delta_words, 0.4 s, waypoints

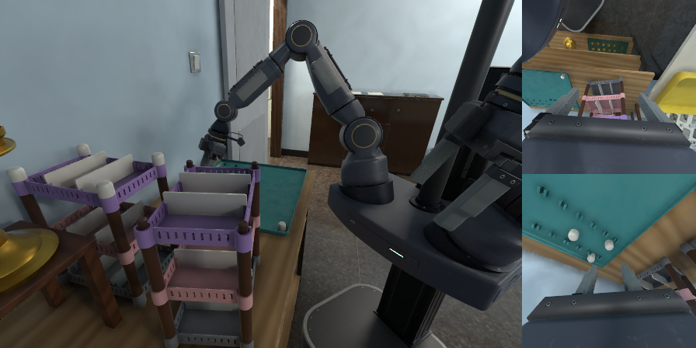R -198 367 772, -38 90 -19, 44 0 -90, 44. L 237 169 291, -39 91 12, -29 0 -96, 110. Base. Camera 1273, 0 43 90, 100 0 0

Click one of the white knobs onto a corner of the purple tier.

R left 39 down 90 away 84 tipnear 1 cw 7 tipleft 3 L right 0 B500500500
